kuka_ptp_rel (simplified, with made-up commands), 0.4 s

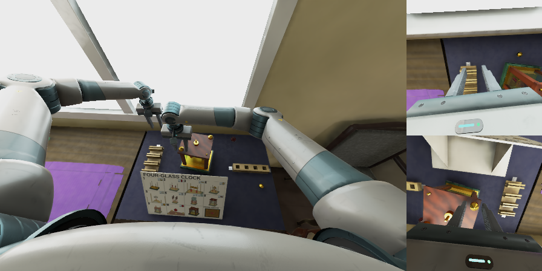R joints 66 -2 -88 91 -114 93 93, 488 148 1008, 0 0 -100, 3 100 0, 46. L joints 85 42 -113 83 90 -63 -132, 657 332 977, 0 0 -100, 11 -99 0, 46. Torso joints 920. Base. Camera 130 8 1635, 58 4 -81, 7 -100 0

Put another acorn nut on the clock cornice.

R: PTP_REL {A1 3.28, A2 3.81, A3 1.56, A4 7.25, A5 3.90, A6 2.47, A7 -5.50}
L: PTP_REL {A1 0.03, A2 -0.05, A3 -0.01, A4 0.02, A5 -0.01, A6 -0.04, A7 0.07}
